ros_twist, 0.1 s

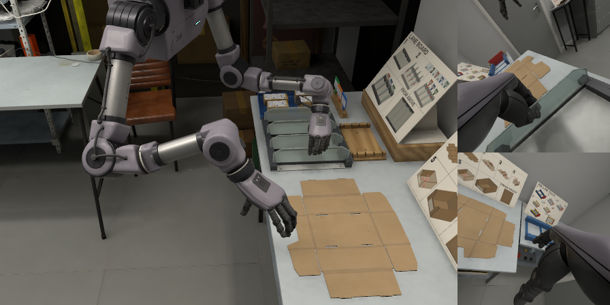R 468 -407 270, 0 0 -100, 100 0 0, 96, tips 15 -12 123, 26 105 124, 5 106 125, -16 106 122, -40 102 103. L 453 170 69, -2 -8 -100, -26 96 -7, 0, tips 15 -41 124, 21 -53 126, 5 -52 125, -11 -49 122, -28 -48 109. Base. Camera 685 -1134 1016, -32 74 -59, 93 38 -2

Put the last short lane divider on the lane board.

right_twist: {linear: {x: 0.000, y: 0.000, z: 0.000}, angular: {x: 0.00, y: 0.00, z: 0.00}}
right_gripper: {position: 0.096}
right_thumb: {thumb_x: 0.000, thumb_y: 0.000, thumb_z: 0.000}
right_index: {index_x: 0.000, index_y: 0.000, index_z: 0.000}
right_middle: {middle_x: 0.000, middle_y: 0.000, middle_z: 0.000}
right_ring: {ring_x: 0.000, ring_y: 0.000, ring_z: 0.000}
right_little: {little_x: 0.000, little_y: 0.000, little_z: 0.000}
left_twist: {linear: {x: -0.003, y: -0.006, z: -0.024}, angular: {x: 0.00, y: 0.00, z: 0.00}}
left_gripper: {position: 0.000}
left_thumb: {thumb_x: 0.000, thumb_y: 0.000, thumb_z: 0.000}
left_index: {index_x: 0.000, index_y: 0.000, index_z: 0.000}
left_middle: {middle_x: 0.000, middle_y: 0.000, middle_z: 0.000}
left_ring: {ring_x: 0.000, ring_y: 0.000, ring_z: 0.000}
left_little: {little_x: 0.000, little_y: 0.000, little_z: 0.000}
cmd_vel: {linear: {x: 0.000, y: 0.000}, angular: {z: 0.00}}
